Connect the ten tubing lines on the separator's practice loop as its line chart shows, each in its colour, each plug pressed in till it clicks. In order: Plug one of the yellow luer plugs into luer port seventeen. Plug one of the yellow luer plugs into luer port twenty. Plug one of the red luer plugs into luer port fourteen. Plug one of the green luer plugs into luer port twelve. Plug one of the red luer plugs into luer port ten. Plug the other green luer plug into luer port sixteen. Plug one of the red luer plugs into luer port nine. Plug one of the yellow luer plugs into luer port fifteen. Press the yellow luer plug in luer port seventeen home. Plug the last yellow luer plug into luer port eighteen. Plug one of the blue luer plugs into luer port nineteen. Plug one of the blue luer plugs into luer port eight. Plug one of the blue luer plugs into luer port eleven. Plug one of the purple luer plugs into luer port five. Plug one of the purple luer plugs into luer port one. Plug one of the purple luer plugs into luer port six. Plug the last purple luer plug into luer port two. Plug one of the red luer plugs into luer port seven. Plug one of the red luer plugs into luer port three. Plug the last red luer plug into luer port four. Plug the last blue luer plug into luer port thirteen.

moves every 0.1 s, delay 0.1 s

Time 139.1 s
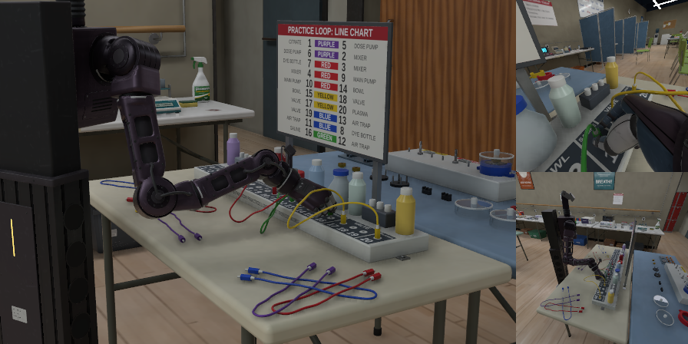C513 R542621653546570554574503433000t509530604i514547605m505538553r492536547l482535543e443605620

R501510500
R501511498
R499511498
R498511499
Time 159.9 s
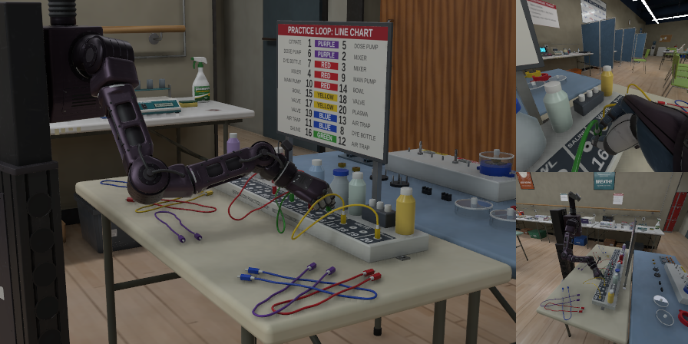C513 R540617648547575546573495432002t512529605i513549606m506538552r492536547l482535543e439595621

R500499500
hold
R500500502500500501500t502514496i502486495
R501501505501500503500t502515495i502485494
R504502508503500505500
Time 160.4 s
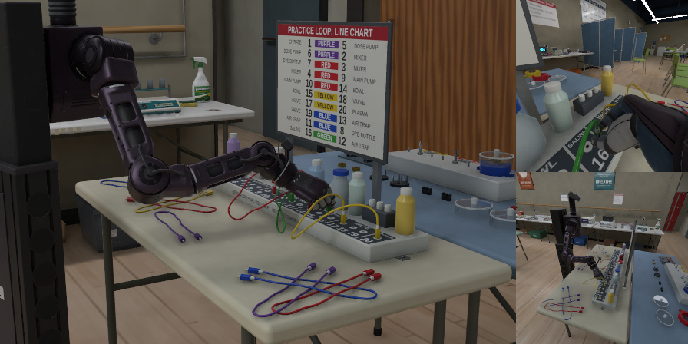C513 R540617649547576546573495432002t512529605i513549606m506538552r492536547l482535543e439595621

R505503510505500508500i503485494
R505504509505500509500
R504505507503500506500
R502504504502500503500
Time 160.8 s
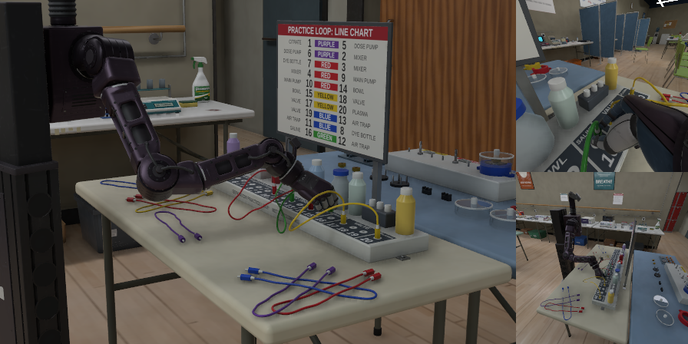C513 R542618652539577550573507432001t511530605i514549606m506538552r492536547l482535543e444594622

hold
hold
hold
hold
